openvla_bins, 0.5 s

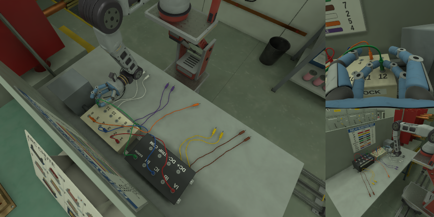R -318 -36 816, -63 68 -37, -77 -52 36, 61, tips 19 -48 147, 18 29 147, -18 14 145, -18 -6 145. Base. Camera 830, 1 -45 -89

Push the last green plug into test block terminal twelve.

129 132 136 128 128 128 122 128 128 128 128 128 128 128 128 128 128 128 128 128 128 128
